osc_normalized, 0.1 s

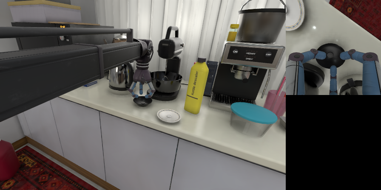R 920 64 833, 0 0 -100, 0 100 0, 40, tips 0 -29 133, 24 13 133, -24 14 133. Camera 303 -246 1154, 82 40 -41, 45 -89 4

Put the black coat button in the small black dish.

[-0.126, -0.008, -0.003, 0.000, 0.000, 0.000, 0.14, 0.000, -0.008, 0.010, 0.004, 0.003, 0.006, -0.005, 0.002, 0.006]
